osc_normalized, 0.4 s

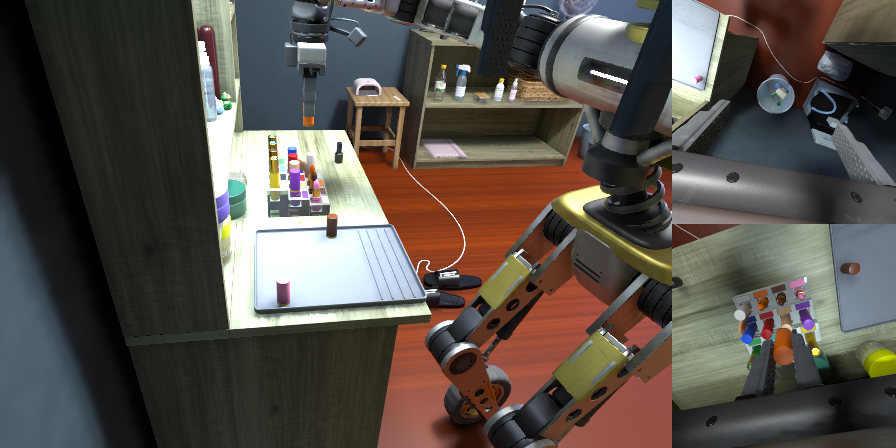R 447 -339 208, 1 0 -100, 22 98 0, 19. L 460 241 407, 0 0 -100, 0 100 0, 110. Base. Camera 680 458 469, -30 -79 -53, -94 33 5

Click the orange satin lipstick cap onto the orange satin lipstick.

[-0.112, -0.195, -0.146, 0.005, -0.005, 0.065, 0.83, 0.000, 0.000, 0.000, 0.000, 0.000, 0.000, -1.00, 0.000, 0.000, 0.000]
